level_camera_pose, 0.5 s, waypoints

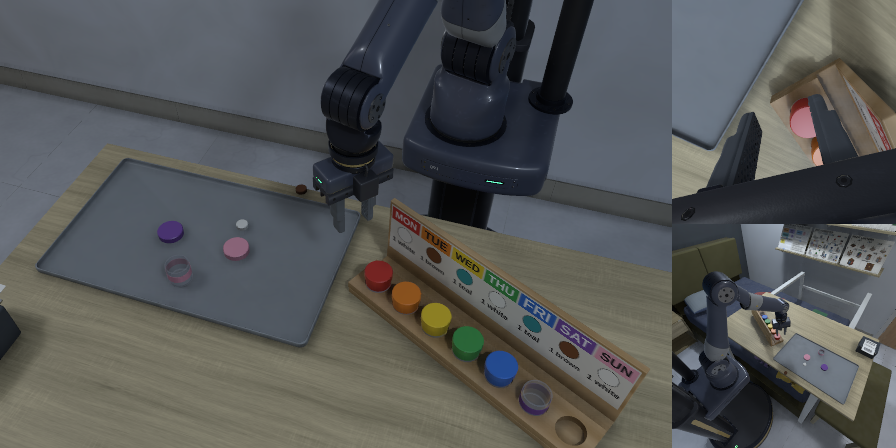R 17 734 686, 0 100 -1, 86 0 51, 40. Base. Camera 871, -1 74 68, 100 1 0
R504683422500600499586500551040 B500500500

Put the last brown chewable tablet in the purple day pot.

R483694465499600500600501492040
